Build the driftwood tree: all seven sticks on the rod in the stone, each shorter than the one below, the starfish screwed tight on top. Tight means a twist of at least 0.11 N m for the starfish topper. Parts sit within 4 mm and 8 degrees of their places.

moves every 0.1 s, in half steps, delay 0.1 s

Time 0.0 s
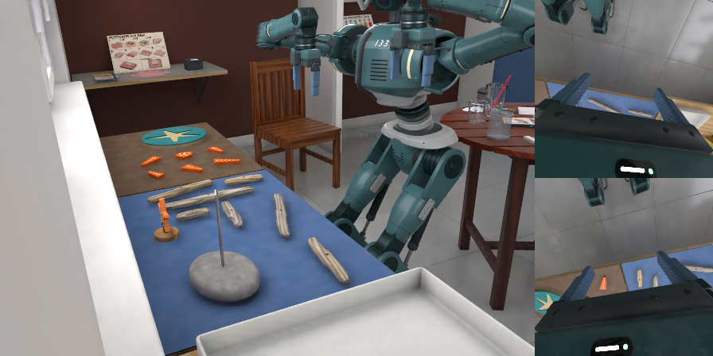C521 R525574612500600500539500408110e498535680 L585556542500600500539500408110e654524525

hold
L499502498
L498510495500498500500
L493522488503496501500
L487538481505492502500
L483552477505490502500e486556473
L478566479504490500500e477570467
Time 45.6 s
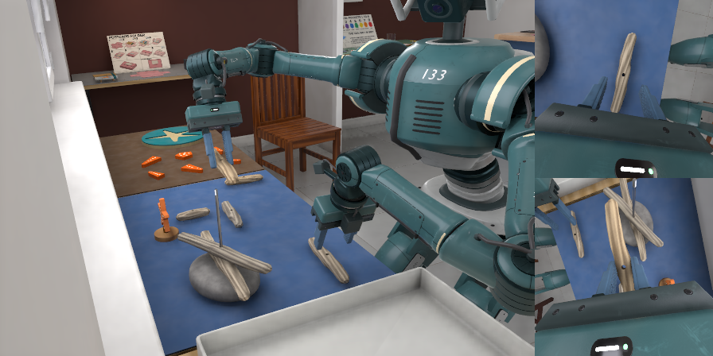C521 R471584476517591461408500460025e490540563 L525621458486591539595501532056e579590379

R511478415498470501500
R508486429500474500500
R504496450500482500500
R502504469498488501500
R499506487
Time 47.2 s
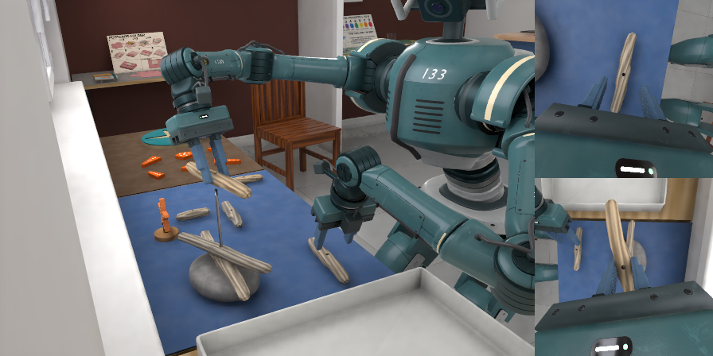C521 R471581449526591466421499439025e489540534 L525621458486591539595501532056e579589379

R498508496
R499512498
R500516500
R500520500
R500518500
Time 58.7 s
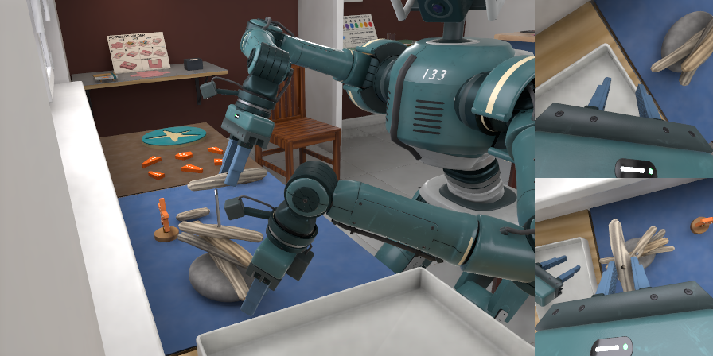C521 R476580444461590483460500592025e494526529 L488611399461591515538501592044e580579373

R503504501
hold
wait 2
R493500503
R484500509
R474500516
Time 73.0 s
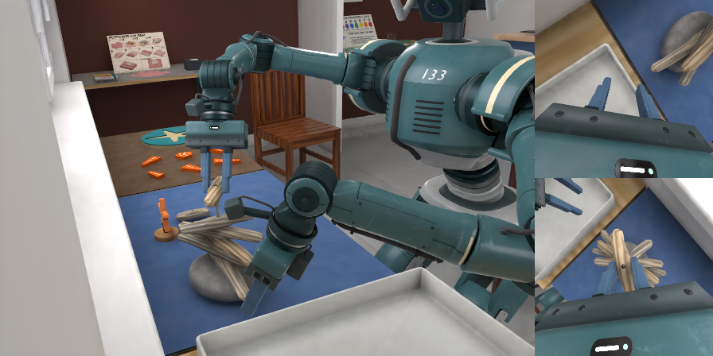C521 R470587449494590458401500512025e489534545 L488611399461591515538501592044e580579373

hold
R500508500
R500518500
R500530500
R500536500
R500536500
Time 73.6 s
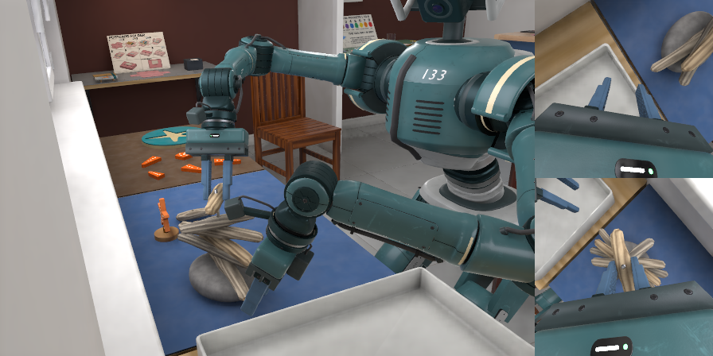C521 R470592449494590458401500512025e489537545 L488611399461591515538501592044e580579373

R500532500
R498520501
R500510500
hold
R500500500500500500519
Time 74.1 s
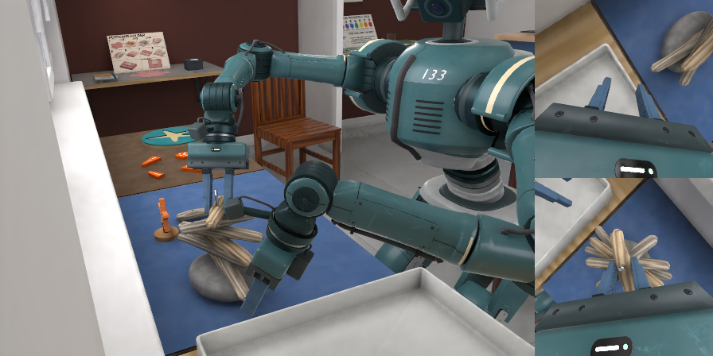C521 R470597449494590458401500512025e488539545 L488611399461591515538501592044e580579373

R500500500
hold
hold
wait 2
R500490504
R499478513
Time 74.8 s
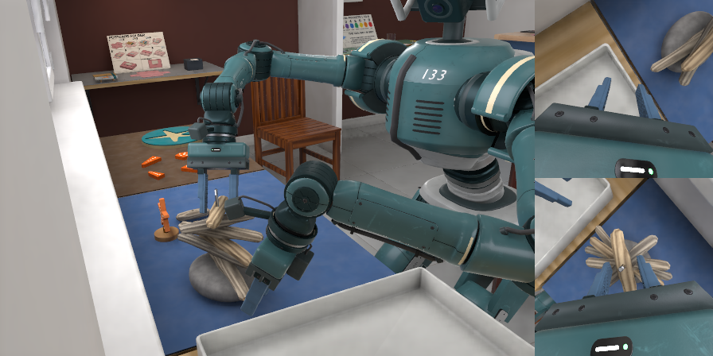C521 R470597449494590458401500512044e488539545 L488611399461591515538501592044e580579373

R497462532500506500500e505472531
R493456553500514500512
R484466577500526500500
R476486596502534499500
R473506603502538499500
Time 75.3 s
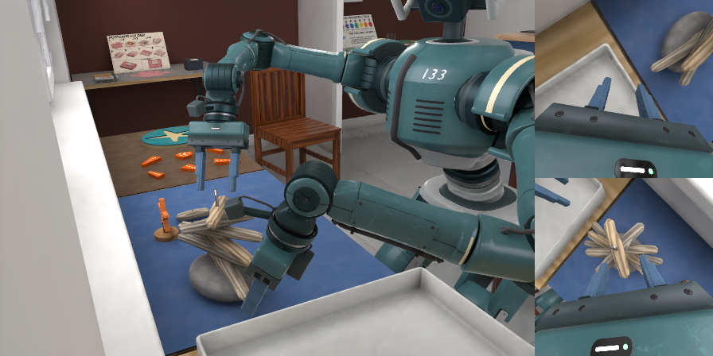C521 R468588462489590459403500526056e491533560 L488611399461591515538501592044e580579373

R471520604500538500500
R471532602500536500500
R470540601500536500500e526510574
R470546596501538497500e525512563
R472548595502538499500
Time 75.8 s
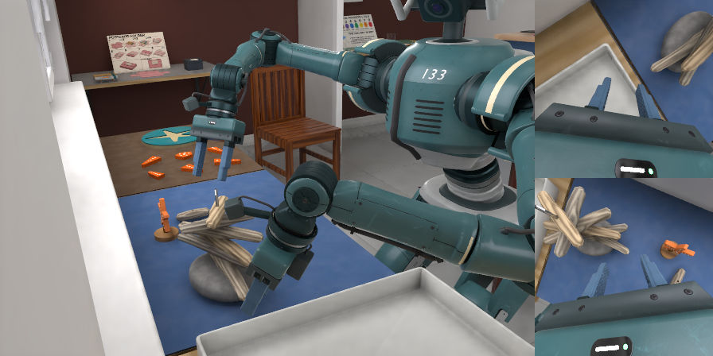C521 R461596490476590465418500557056e497536581 L488611399461591515538501592044e580579373

R471554593500538500500
R471556593500538500500
R470558592500538500500
R471562587502536499500
R474558575500532500500
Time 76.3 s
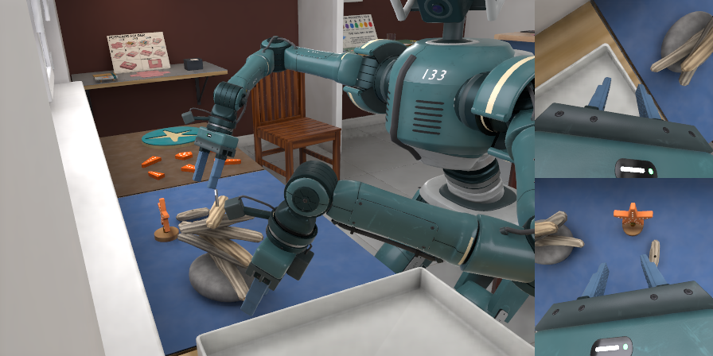C521 R454610514465590475443501582056e504544595 L488611399461591515538501592044e580579373

R477552562500528500500
R483540540500520500500e506506508
R489526520500514500500
R494512507
hold
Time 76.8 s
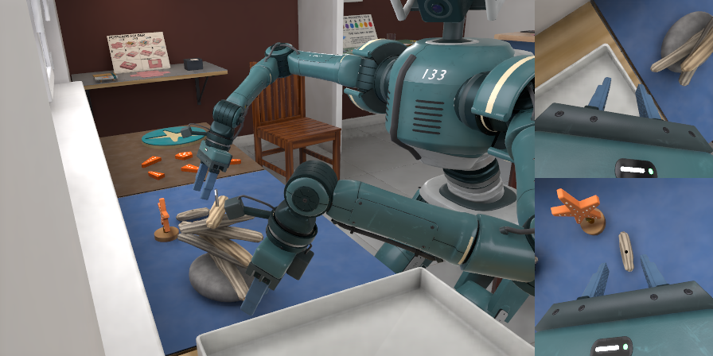C521 R449621526462591482460501592056e506546597 L487611399461591515538501592044e580579373

hold
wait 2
R497506499
R493516499
R486530497502500499500
R481540495
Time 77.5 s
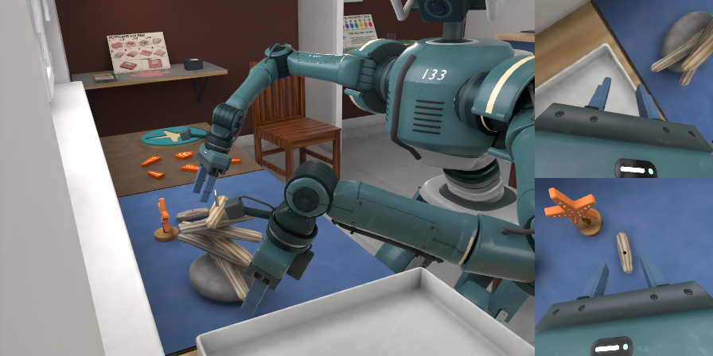C521 R448624526462591482460501592056e504547595 L488611399461591515538501592044e580579373

R479546492
R481544491
R486532493501500502500
R491520495
hold
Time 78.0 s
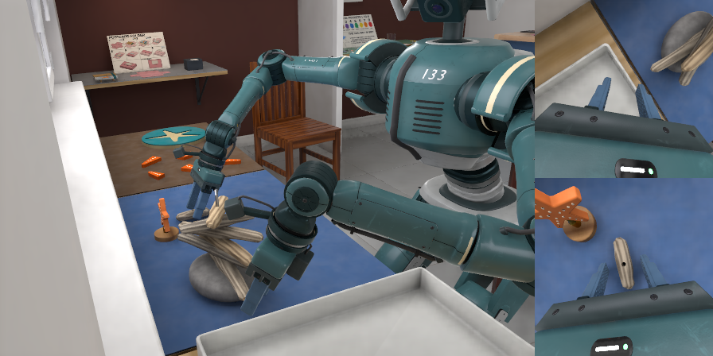C521 R443634525461591483460500592056e500551590 L487611399461591515538501592044e580579373

hold
R500500500
R500500500500500500460
R500500500500500500460
R500500500500500500460
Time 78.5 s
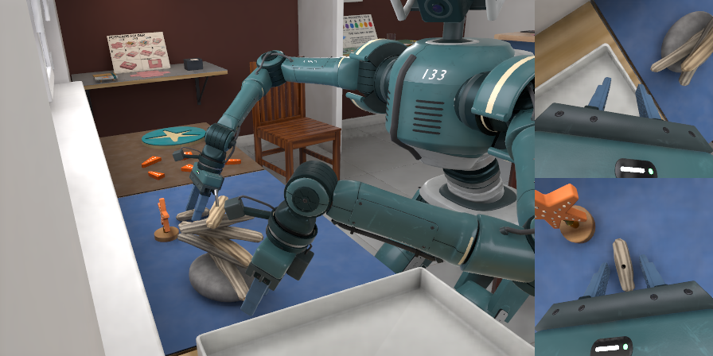C521 R443635525461591484460499592044e500551590 L487611399461591515538501592044e580579373

R500500500500500500468
hold
hold
hold
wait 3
R499490498
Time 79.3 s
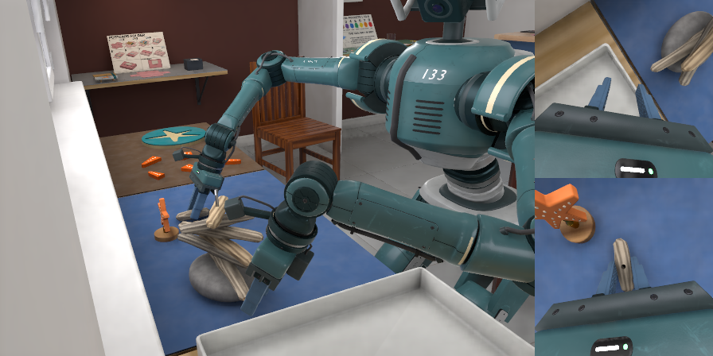C521 R443635525461591484460499592025e500551590 L488611399461591515538501592044e580579373

R502476495
R507456486500494500500
R511442475500486500500e503474503
R517432464500476500500
R523428453500466500500
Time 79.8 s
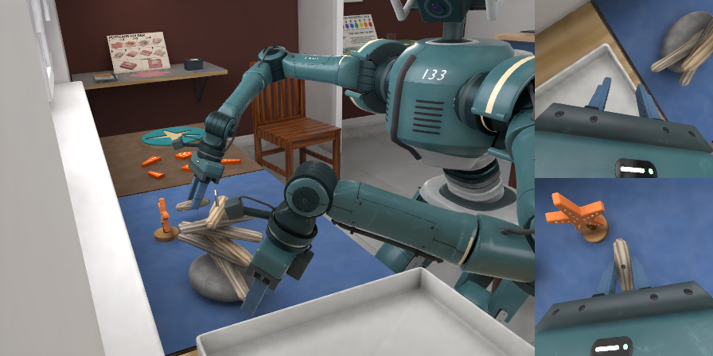C521 R445622519463591480451499587025e501546591 L488611399461591515538501592044e580579373

R526428445500464500500
R528430440500462500500
R531436436502462499500
R532438434500462500500
R531440432499464498500e486472469
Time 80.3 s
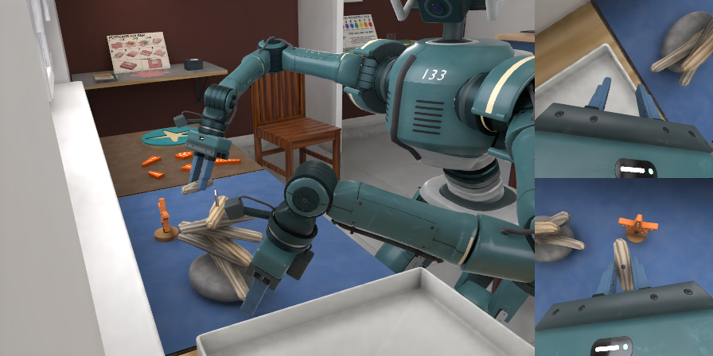C521 R453604503472591469424499565025e499540587 L487611399461591515538501592044e580579373

R534444433499464498500e487470464
R535444430500462500500
R537448429500462500500
R536450427500462500500
R537454425500464500500
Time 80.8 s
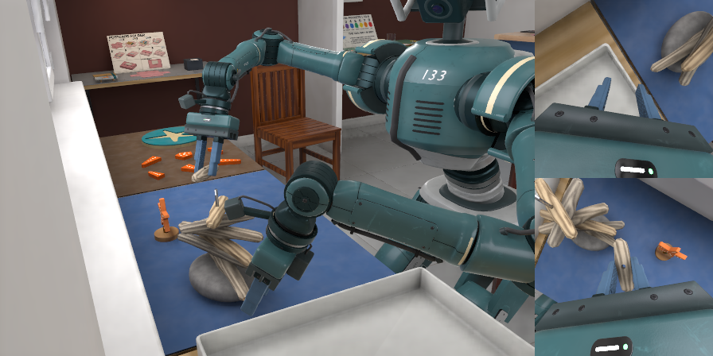C521 R462590484485591461407499536025e495534576 L488611399461591515538501592044e580579373

R538458422497464499500
R539462424497462499500
R541468423500462500500
R540472421500464500500
R536482427500468500500e492490432
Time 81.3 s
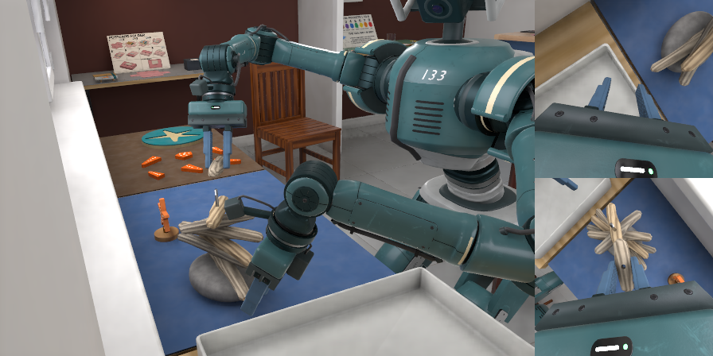C521 R472580464499591458400500502025e491531559 L488611399461591515538501592044e580579373

R530492439498474501500
R522504460498480501500
R512512477500488500500
hold
R501502497500498500500
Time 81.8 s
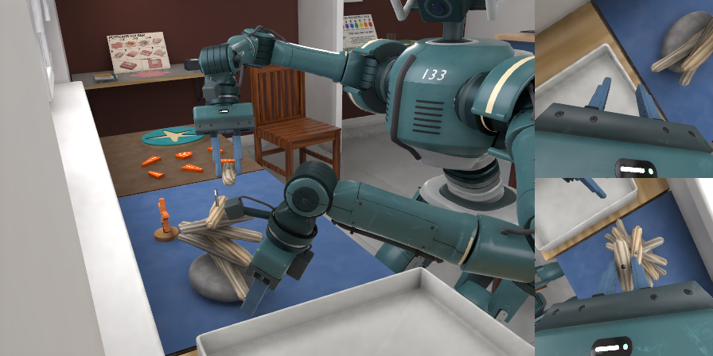C521 R476581454505591458401500486025e490532550 L487611399461591515538501592044e580579373

hold
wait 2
R494500496
R487500490
R481502482
R475502478
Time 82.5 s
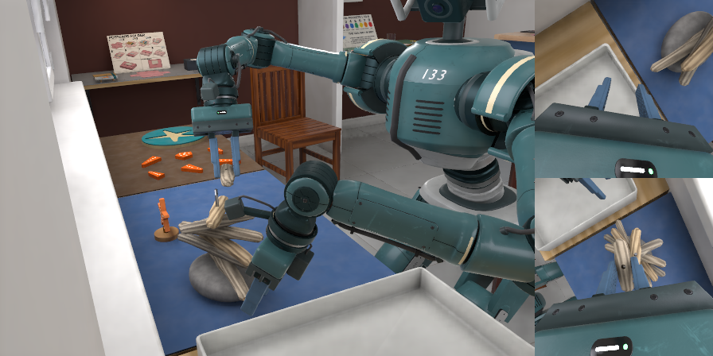C521 R474581452506591458401500486025e490532547 L488611399461591515538501592044e580579373

R478504479
R485506485
R492508492
R497508497
R498514501
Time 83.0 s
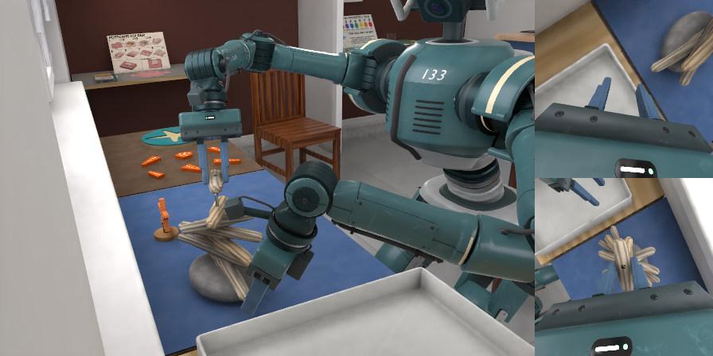C521 R470582448506591458401500486025e489534543 L488611399461591515538501592044e580579373

R500518500
R500520500
R500516500
R498510501
hold
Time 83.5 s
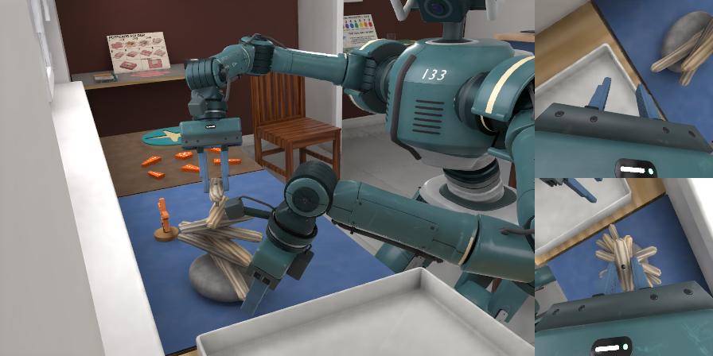C521 R470586448506591458401499486025e489536543 L488611399461591515538501592044e580579373

R500500500
hold
R500500500
R500506500
R500514500
R500520500
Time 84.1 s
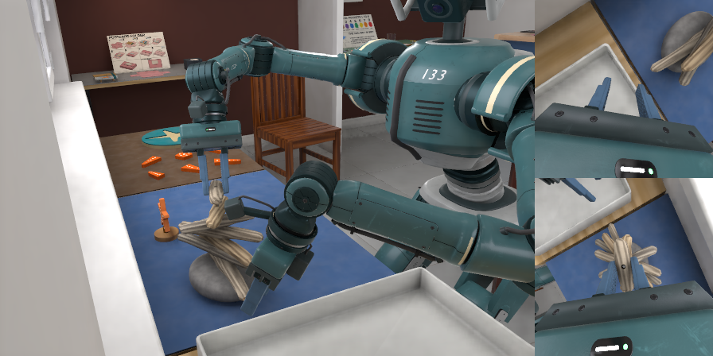C521 R470588448506591458401499486025e489537543 L488611399461591515538501592044e580579373

R500522500
R500516500
R500510500
hold
R500502500500500500519
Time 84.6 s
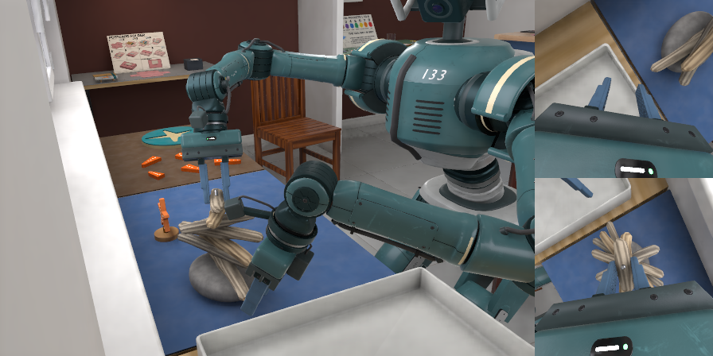C521 R470592448506591458401500486025e488538543 L488611399461591515538501592044e580579373

hold
hold
hold
hold
hold
R500490504
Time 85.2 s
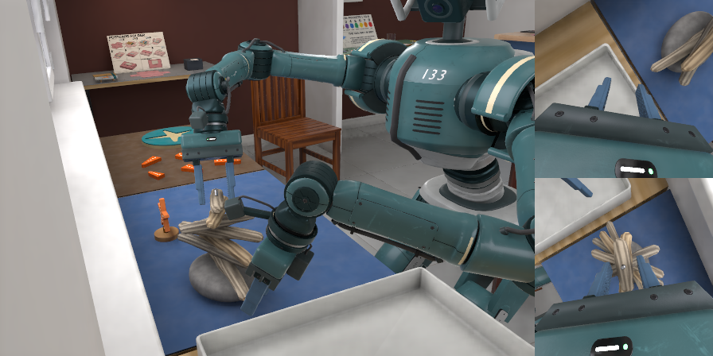C521 R470592448506591458401500486044e488538543 L488611399461591515538501592044e580579373

R497480512
R486468528502498499500
R475462542506496499512
R460464559512494501500
R449472573517490504500
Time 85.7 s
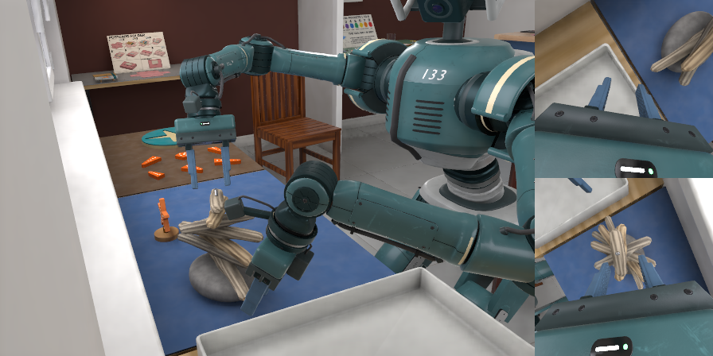C521 R465584457506592462401500483056e489535548 L488611399461591515538501592044e580579373

R439484581518490505500e504482520
R436496583518490505500
R435508581519488505500
R434520579519488505500
R435530576519488505500
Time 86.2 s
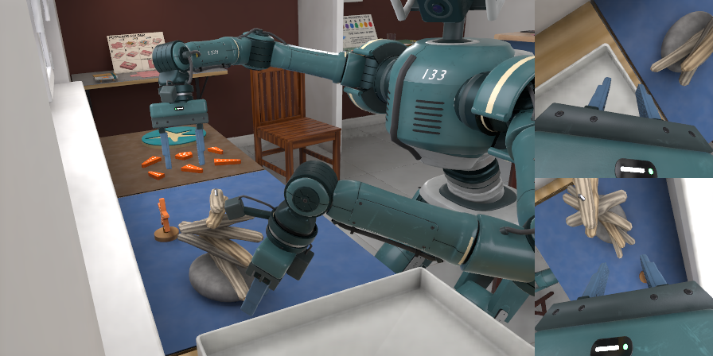C521 R449584479506598479404500473056e489534551 L488611399461591515538501592044e580579373

R436536574518490505500
R439546570518490507500
R442552567518490507500
R452552554516490506500
R464548542513492505500
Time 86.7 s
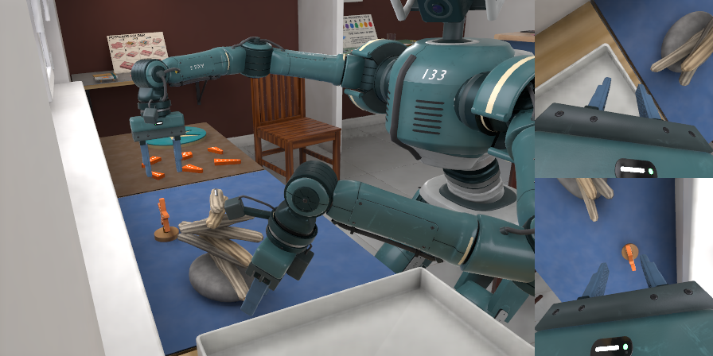C521 R433596497502600495407500463056e488539550 L487611399461591515538501592044e580579373

R476538526509494505500
R487526515506496504500
R495512504
R500504500
hold
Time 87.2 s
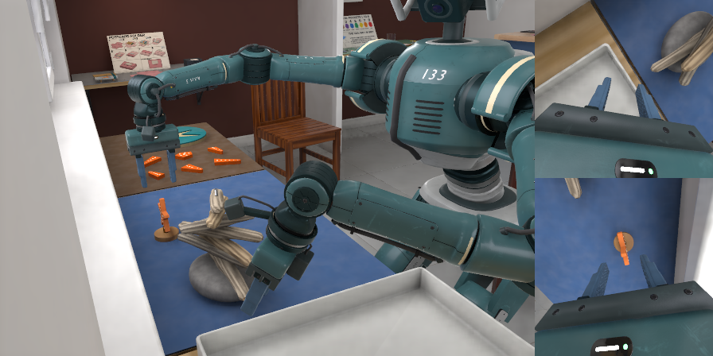C521 R430602501500600500408500460056e488542549 L488611399461591515538501592044e580579373

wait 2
R500508500
R500518500
R501534502500502500500
R501546502
R501552502
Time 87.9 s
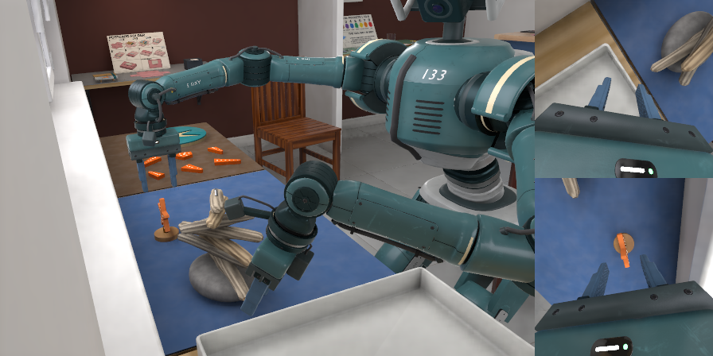C521 R430607501500600500408500461056e487545550 L488611399461591515538501592044e580579373

R498550501
R498538501
R500524500
R502510499
hold
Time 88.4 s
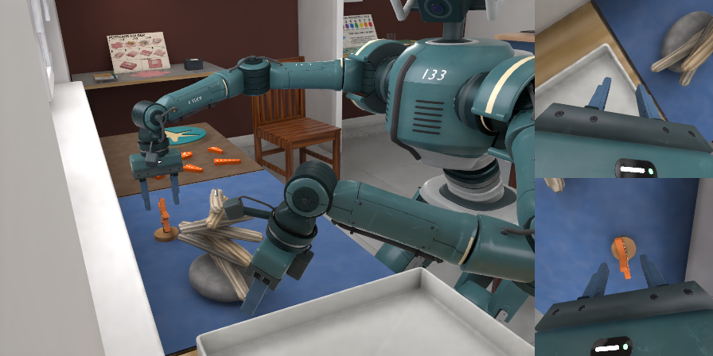C521 R430617502500600500408500461056e487549549 L487611399461591515538501592044e580579373

R500500500
R500500500501500502460
R500500500500500500460
R500500500500500500460
R500500500500500500460
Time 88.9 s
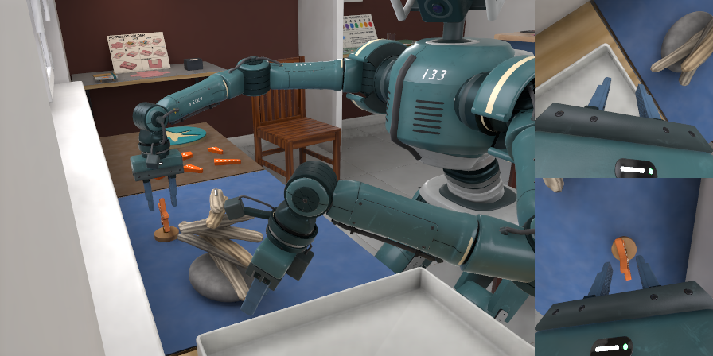C521 R430617502500600500408500461034e487549549 L488611399461591515538501592044e580579373

R500500500500500500466
hold
hold
hold
hold
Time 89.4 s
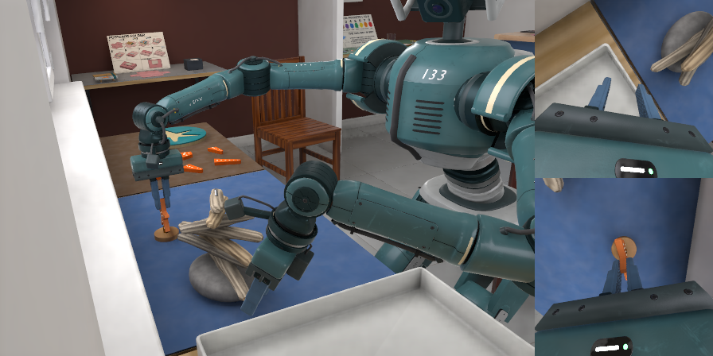C521 R430617502500600500408500461011e487549549 L488611399461591515538501592044e580579373

hold
R500490500
R499476498
R501454497
R505438496500498500500e503462501
R508428492500486500500
R510424489502474499500
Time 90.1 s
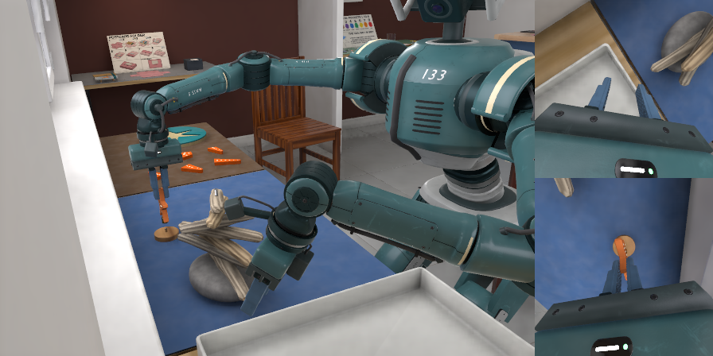C521 R431606501499600500408499460011e488542550 L487611399461591515538501592044e580579373

R516426482500466500500
R518428477500464500500
R523432472500464500500
R527434466500464500500
R531440462500464500500
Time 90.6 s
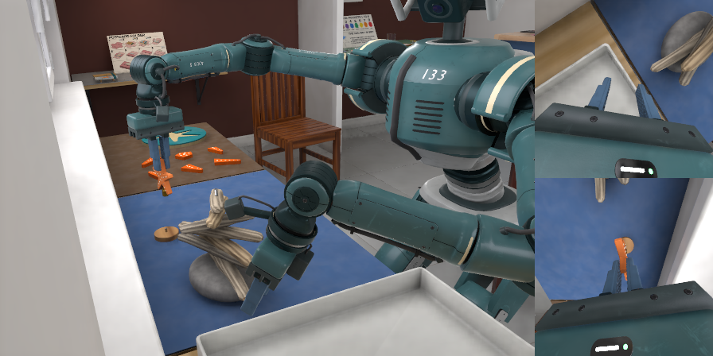C521 R436587495500600500425500433011e489534547 L487611399461591515538501592044e580579373

R534446459500464500500
R538450453500464500500
R539454450500466500500
R542460447500464500500
R542464447500464500500
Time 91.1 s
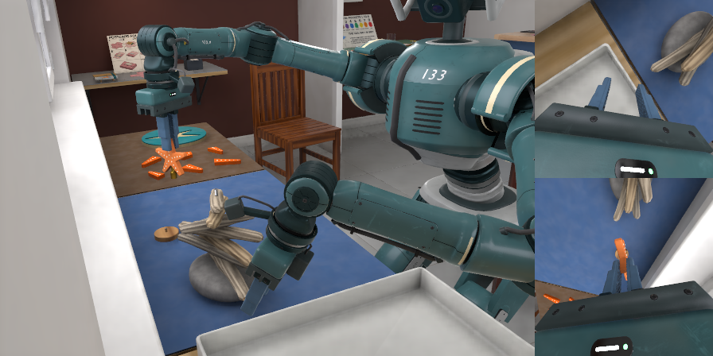C521 R445573483499600500451500413011e491528541 L488611399461591515538501592044e580579373

R544468446500464500500
R545472443500466500500
R547476442499466498500
R547478442499464498500
R547484442500464500500
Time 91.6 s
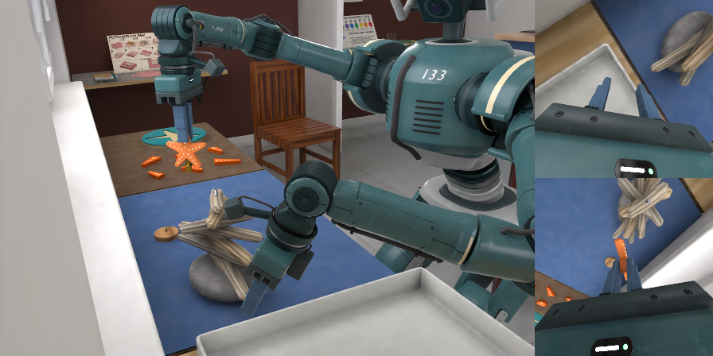C521 R457566467500600500482500402011e494524530 L488611399461591515538501592044e580579373

R547488442500466500500
R542496447500470500500
R534502457500474500500
R523510472500482500500
R511512486500488500500
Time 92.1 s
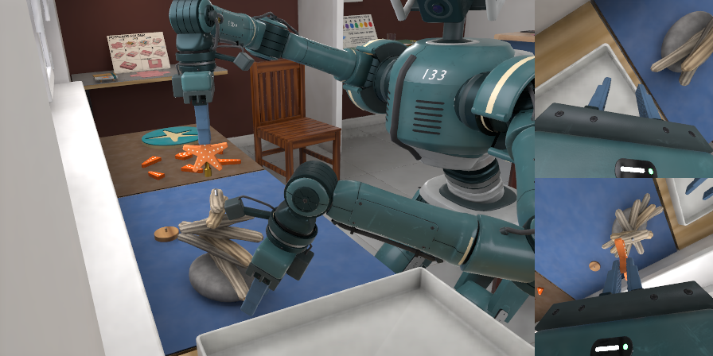C521 R467564454500600500510500401011e497524521 L488611399461591515538501592044e580579373

R504508494
hold
R500500500
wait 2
R501500497
R503500492
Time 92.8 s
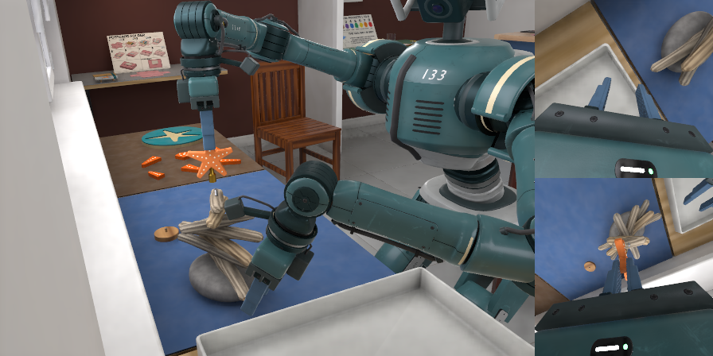C521 R468565453500600500514500401011e497525520 L487611399461591515538501592044e580579373

R506502489
R505504487
R503506488
R505506491
R503508497
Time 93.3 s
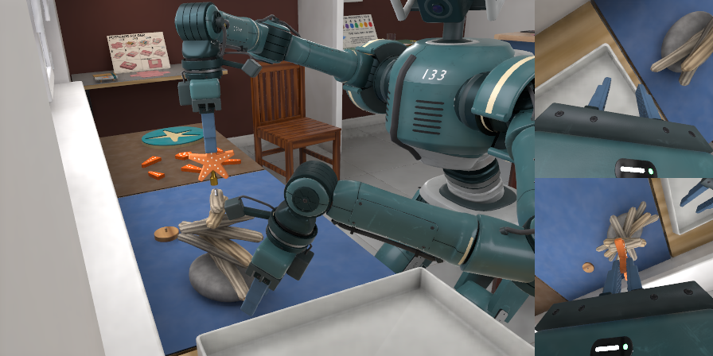C521 R469566450500600500514500401011e498525518 L488611399461591515538501592044e580579373

R501508497
R498508501
R500506500
R500506500
R500506500e501494502
